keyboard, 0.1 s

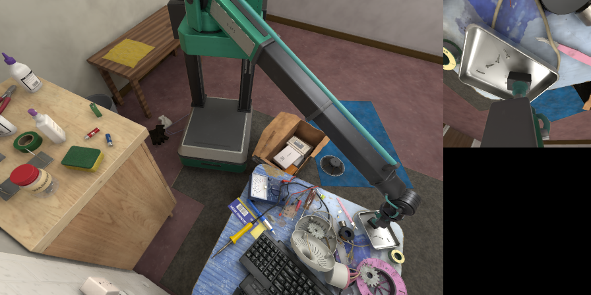R 598 864 212, 7 99 -9, -77 11 63, 0. Camera 1426, 0 84 55, 100 0 0

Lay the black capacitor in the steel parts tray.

> f1
